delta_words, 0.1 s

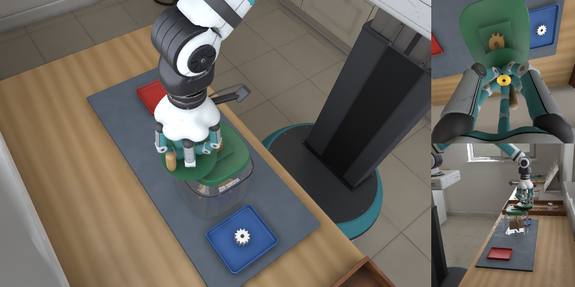R -22 537 343, 0 100 0, -52 0 -85, 20, tips 0 -18 146, 16 -12 146, 15 12 145, -6 16 145, -16 1 144. Base. Camera 766, 5 83 55, 100 -6 0

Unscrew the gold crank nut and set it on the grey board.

R right 2 up 1 ccw 26 close 15t500514492i483512488m486486489r507486491l514495493 B500500500
